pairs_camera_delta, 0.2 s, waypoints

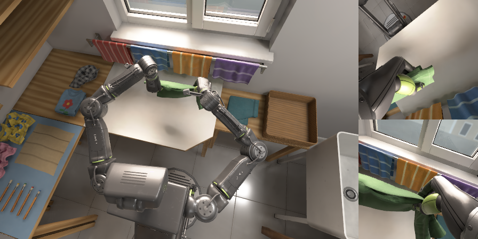R 79 -163 934, -29 9 95, 21 -97 15, 0, tips 13 36 126, 19 50 125, 5 52 126, -12 46 120, -28 53 109. L -135 -205 985, 14 -34 93, 11 -93 -36, 0, tips 16 -37 125, 21 -54 126, 5 -50 127, -12 -47 122, -28 -49 109. Base. Camera 1887, -7 -39 -92

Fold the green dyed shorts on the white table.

R: position x=-2 y=+2 z=+1 rotation rx=-0.5 ry=-1.4 rz=+1.5 grip=-1 thumb thumb_x=+5 thumb_y=+28 thumb_z=-11 index index_x=+0 index_y=-15 index_z=-6 middle middle_x=+0 middle_y=-8 middle_z=-3 ring ring_x=-1 ring_y=+0 ring_z=+0 little little_x=+1 little_y=-1 little_z=+0 | L: position x=-1 y=-4 z=-2 rotation rx=+0.7 ry=-2.0 rz=+1.1 thumb thumb_x=+2 thumb_y=-24 thumb_z=-10 index index_x=-1 index_y=+15 index_z=-6 middle middle_x=+0 middle_y=+9 middle_z=-5 ring ring_x=+0 ring_y=-1 ring_z=+0 little little_x=+0 little_y=-1 little_z=+0 | base forward=+0 left=+0 turn_left=+0.0
